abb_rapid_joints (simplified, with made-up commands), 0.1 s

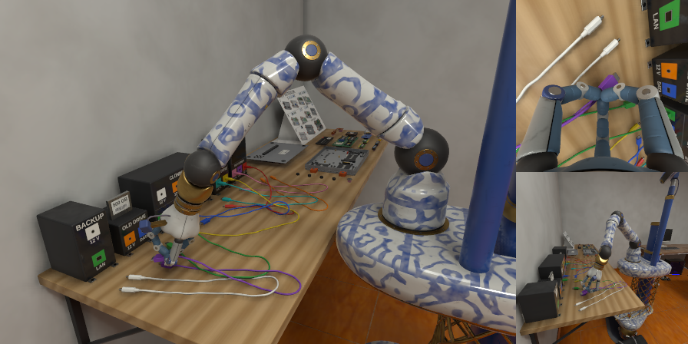R joints -14 46 32 97 113 -33 -44, 557 331 44, 43 10 -89, 62 -75 22, 2, tips 0 -10 132, 6 3 130, -8 6 133. Torso joints 495. Base. Camera 42 841 494, 43 -83 -34, -89 -45 -4
MoveAbsJ [-14.1,45.7,31.8,96.9,112.7,-32.7,-43.5], v10, fine, tool0;
g_MoveTo 2.1;
Set_thumb [0.0,-10.1,132.3];
Set_index [6.0,3.3,130.4];
Set_middle [-8.0,6.3,132.6];
Set_torso [495.0];
Set_base [0.0,0.0,0.0];

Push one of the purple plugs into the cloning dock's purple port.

MoveAbsJ [-14.1,45.7,31.8,96.8,112.7,-32.8,-43.5], v10, fine, tool0;
g_MoveTo 0.7;
Set_thumb [0.0,-9.1,131.2];
Set_index [6.5,3.7,131.0];
Set_middle [-6.5,3.8,130.5];
